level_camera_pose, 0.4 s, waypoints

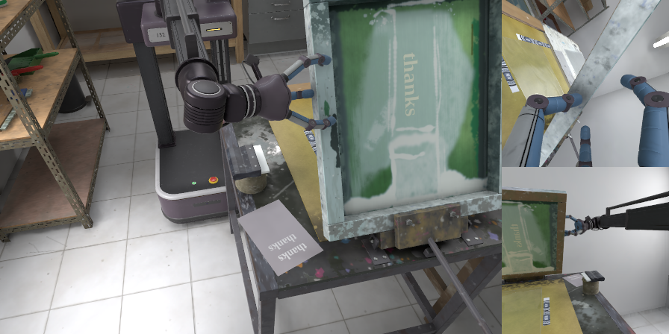R 124 354 606, 85 19 49, 52 -50 -70, 82, tips 0 -13 140, 58 33 147, -58 33 147. Camera 678, -1 68 74, 100 2 0
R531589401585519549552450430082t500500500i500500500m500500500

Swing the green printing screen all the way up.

R515589401589520541545450426129t500439506i506503500m494504500
